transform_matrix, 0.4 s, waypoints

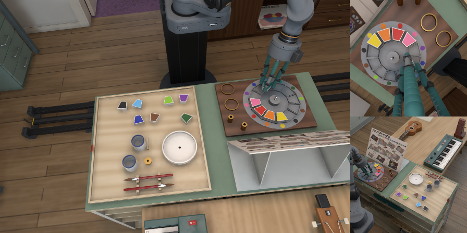R 498 271 75, 24 -17 -96, -9 -98 15, 41. Base. Camera 1062 -107 880, -50 -1 -87, 10 99 -7
matrix: 0.966 -0.088 0.242 0.498 -0.047 -0.984 -0.171 0.271 0.253 0.154 -0.955 0.075; gripper: 0.041
base: 0.000 0.000 0.000

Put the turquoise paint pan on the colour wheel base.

matrix: 0.965 -0.036 0.261 0.490 0.004 -0.988 -0.151 0.327 0.263 0.147 -0.953 0.069; gripper: 0.031
